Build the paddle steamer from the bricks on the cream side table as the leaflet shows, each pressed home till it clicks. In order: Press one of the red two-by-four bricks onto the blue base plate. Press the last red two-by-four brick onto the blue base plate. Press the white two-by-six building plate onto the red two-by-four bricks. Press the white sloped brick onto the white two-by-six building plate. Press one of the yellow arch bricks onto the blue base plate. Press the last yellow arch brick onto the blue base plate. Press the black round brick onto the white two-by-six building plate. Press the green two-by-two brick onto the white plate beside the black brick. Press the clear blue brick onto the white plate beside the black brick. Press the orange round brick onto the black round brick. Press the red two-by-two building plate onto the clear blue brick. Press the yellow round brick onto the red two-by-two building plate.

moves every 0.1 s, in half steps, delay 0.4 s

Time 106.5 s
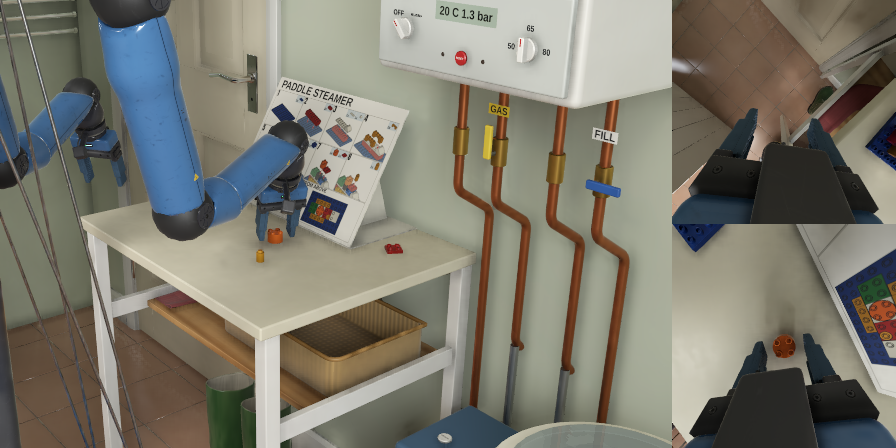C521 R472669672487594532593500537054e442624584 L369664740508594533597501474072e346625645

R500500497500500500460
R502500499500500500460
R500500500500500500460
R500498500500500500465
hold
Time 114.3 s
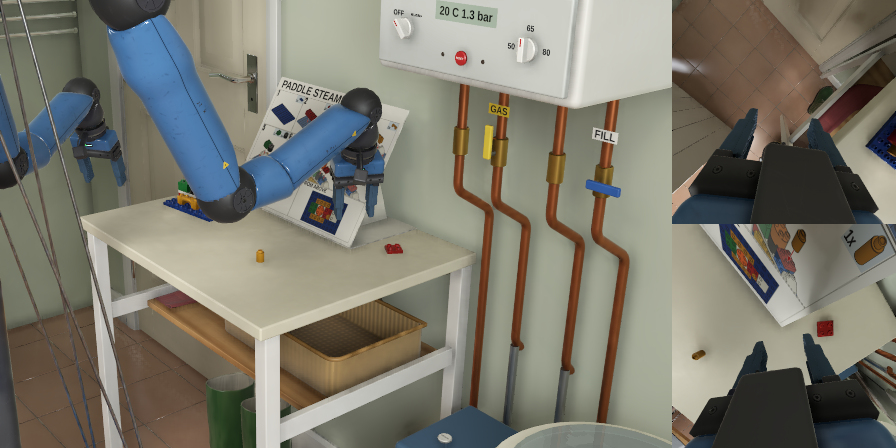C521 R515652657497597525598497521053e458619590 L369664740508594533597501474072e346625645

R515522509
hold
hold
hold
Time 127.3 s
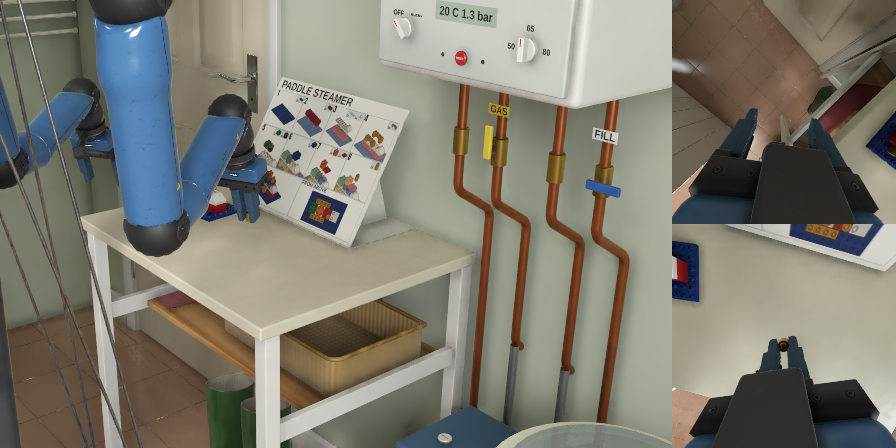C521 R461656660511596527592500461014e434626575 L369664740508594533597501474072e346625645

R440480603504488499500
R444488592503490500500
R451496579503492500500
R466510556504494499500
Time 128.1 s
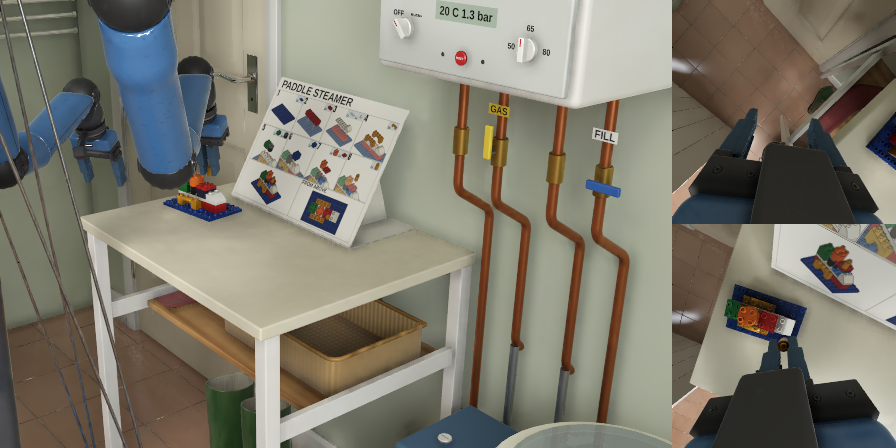C521 R434647708507596529597500477014e430612614 L369664740508594533597501474072e346625645

R502500499500500500500
R502502499
R500510500
R500520500
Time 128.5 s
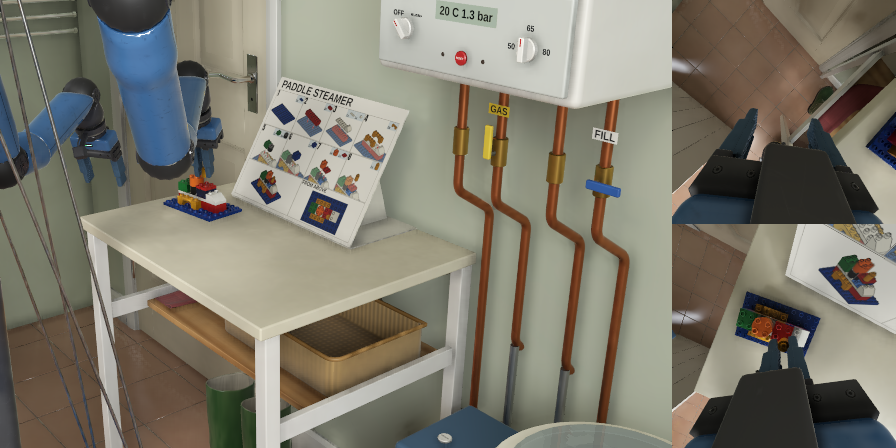C521 R431650713507595530598500480014e429610617 L369664740508594533597501474072e346625645

R500520500
R500514497
hold
R500500500
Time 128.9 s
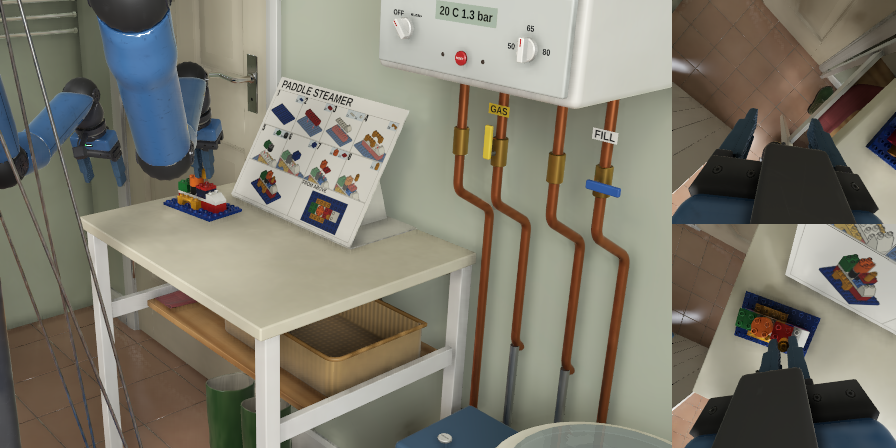C521 R431650713507595530598500480014e429610617 L369664740508594533597501474072e346625645

hold
hold
R500500500
R498504501
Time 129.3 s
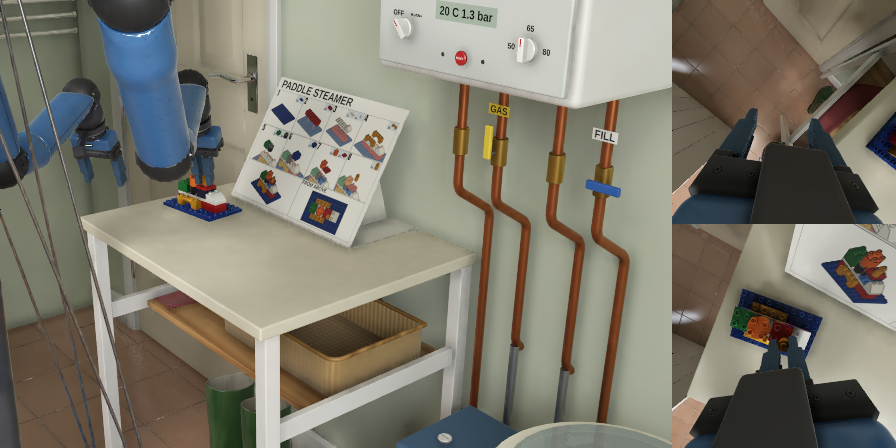C521 R431654713507595530598500480014e429610616 L369664740508594533597501474072e346625645

R498510501
R499514498
R500520497
R501522494
R501524494497500500500
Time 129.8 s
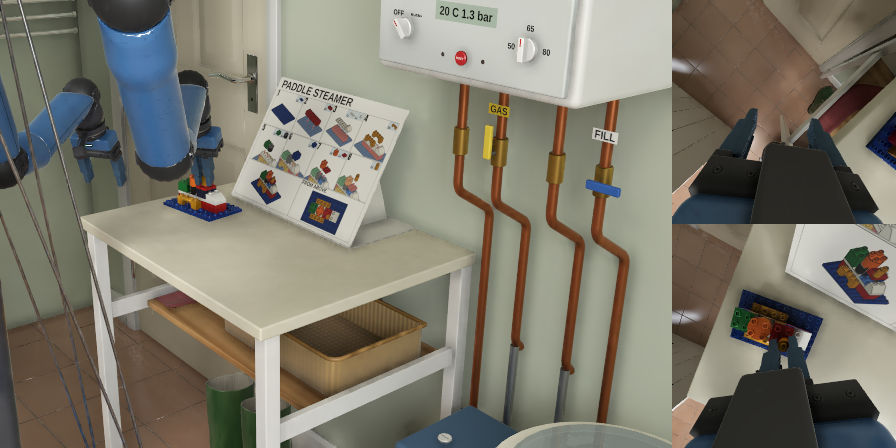C521 R431655713507595530598500480014e429610616 L369664740508594533597501474072e346625645

hold
hold
R500512497496500501500
R499502498497500503510
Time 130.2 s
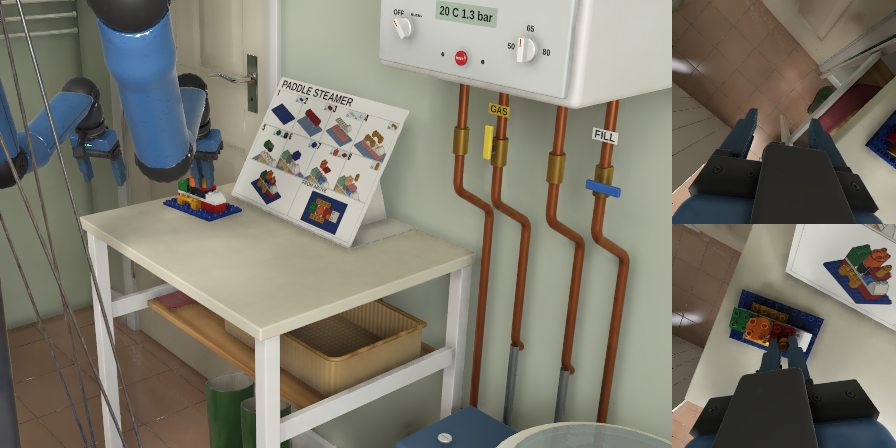C521 R431656713507595532598500480015e429610616 L369664740508594533597501474072e346625645

R499500498
hold
R499500498500500500500
hold
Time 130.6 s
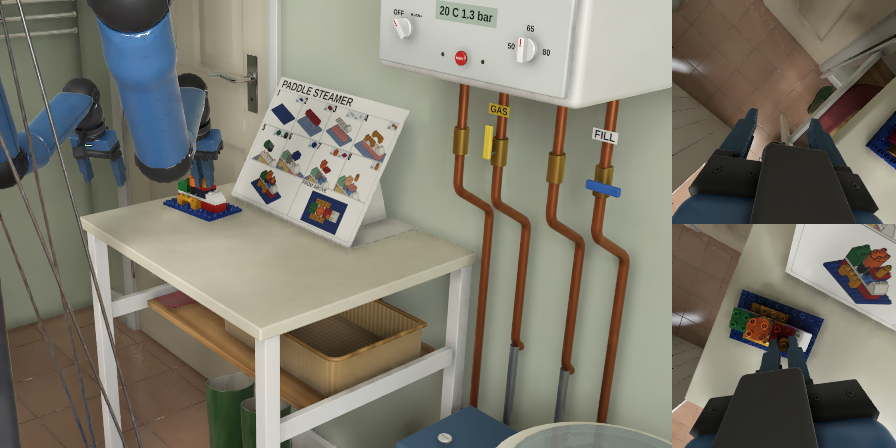C521 R431656713507595531598500480014e429611616 L369664740508594533597501474072e346625645

hold
R502496499500500500536
R502474499
R505452493
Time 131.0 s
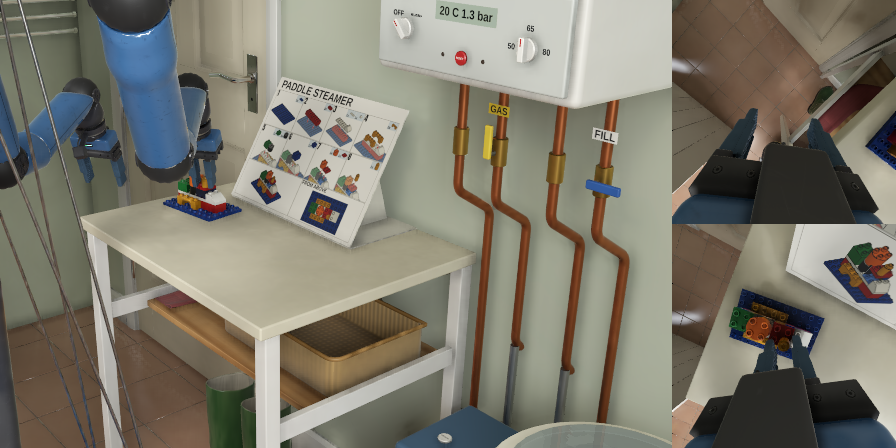C521 R431656713506595531598500480024e429611616 L369664740508594533597501474072e346625645

R516440472501500502500
R531438449501500504500
R548438432501500504500
R560442425503498503500
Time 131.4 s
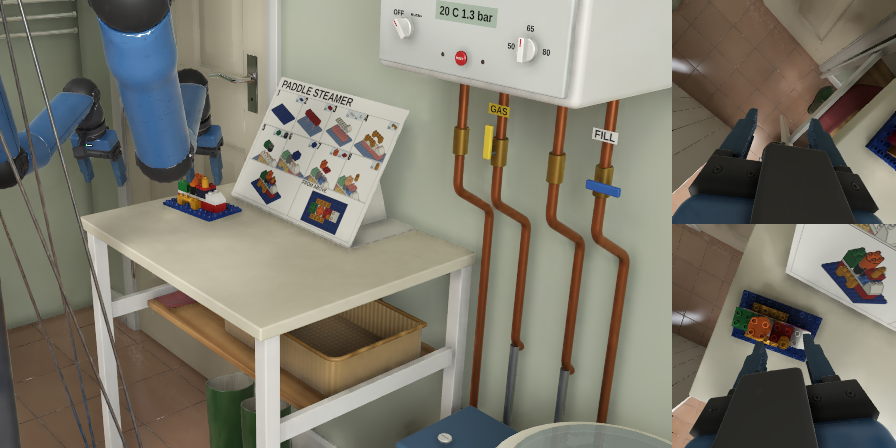C521 R431652713506595531598500480060e429611616 L369664740508594533597501474072e346625645

R563450428503498503500
R559456436501500504500
R548466448501500504500
R537476460
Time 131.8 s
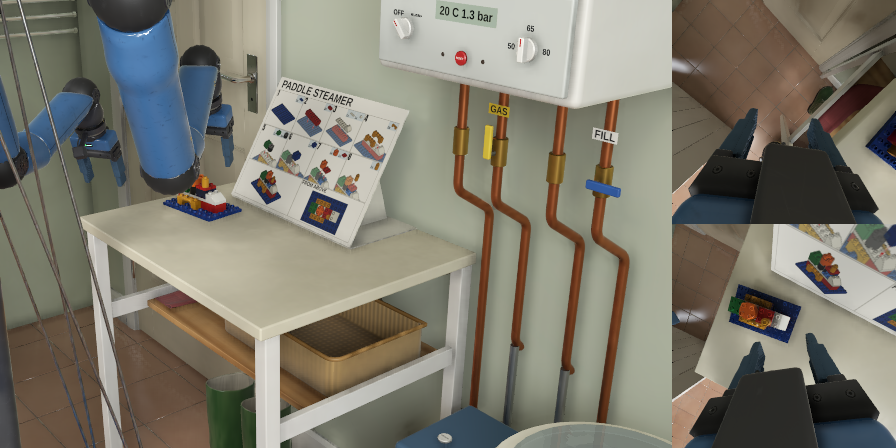C521 R437640703504595532598503480060e432614610 L369664740508594533597501474072e346625645

R521488478
R506496492
R502500499
R500500500500500500500
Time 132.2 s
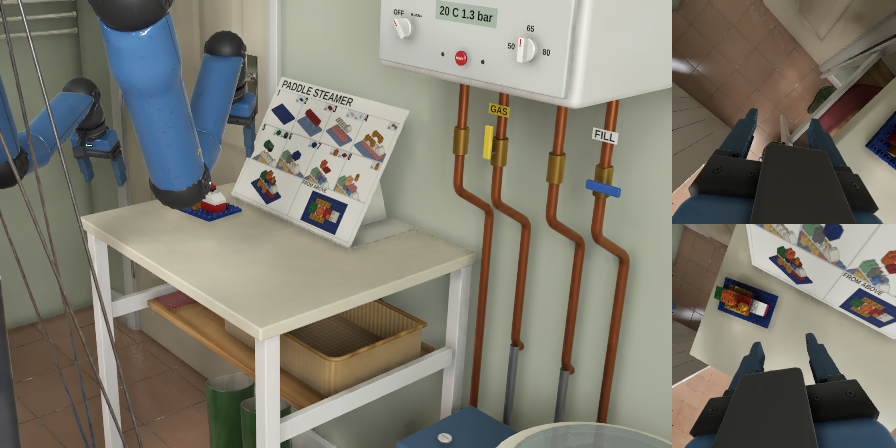C521 R451629688501594535598507481060e438618603 L369664740508594533597501474072e346625645

R500500500
hold
hold
hold
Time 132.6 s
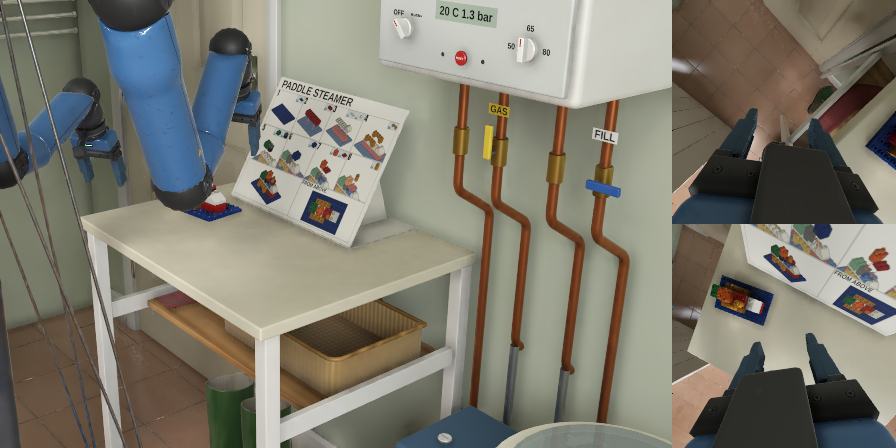C521 R453628686501594534598506481060e439618602 L369664740508594533597501474072e346625645

hold
hold
hold
hold
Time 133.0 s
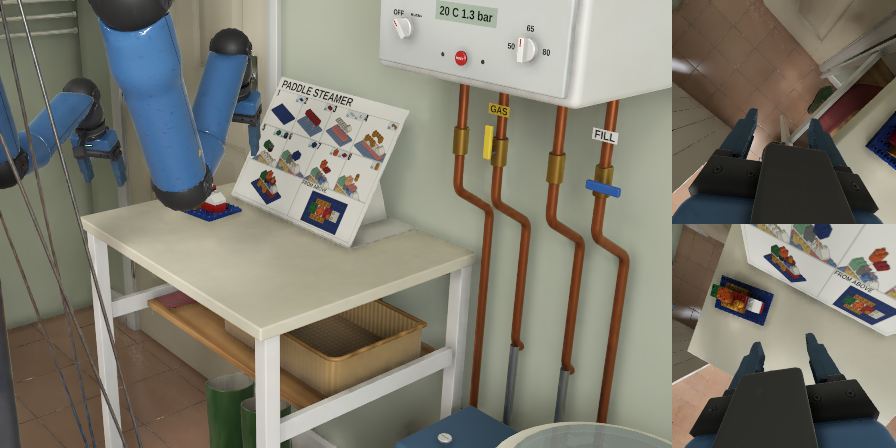C521 R453628686500594534598507481060e439618602 L369664740508594533597501474072e346625645

hold
hold
hold
hold
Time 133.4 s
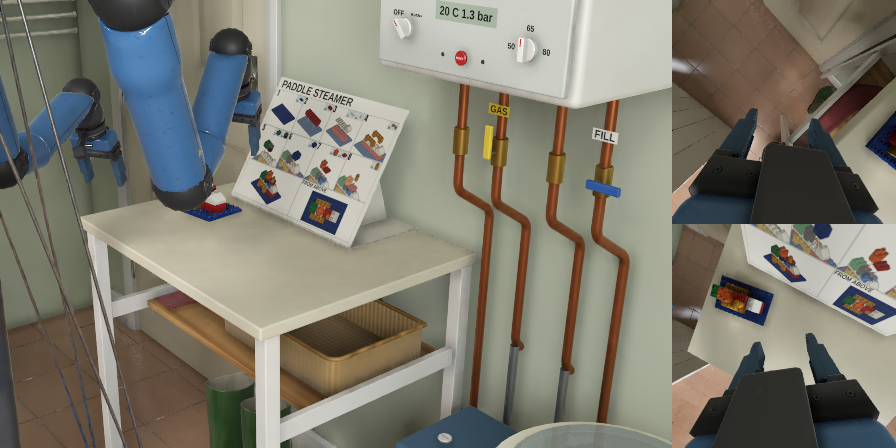C521 R453628686500594534598507481060e439618602 L369664740508594533597501474072e346625645

done
